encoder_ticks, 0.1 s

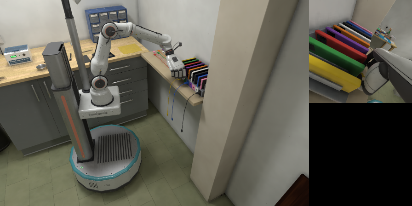R joints -12 14 102 -63 73 90, 653 -11 925, 15 3 -99, 25 -97 1, 1, tips 28 50 156, 27 81 158, 9 64 89, -15 61 79, -31 59 72. Torso joints 394. Base. Camera 232 -1282 1728, 14 78 -61, 98 -18 -1
1913,2203,3206,1326,2874,3077,1,28,50,156,27,81,158,9,64,89,-15,61,79,-31,59,72,394,0,0,2048

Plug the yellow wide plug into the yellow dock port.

1914,2188,3223,1325,2871,3080,0,28,64,149,28,68,150,9,64,89,-15,61,79,-30,59,72,394,0,0,2048
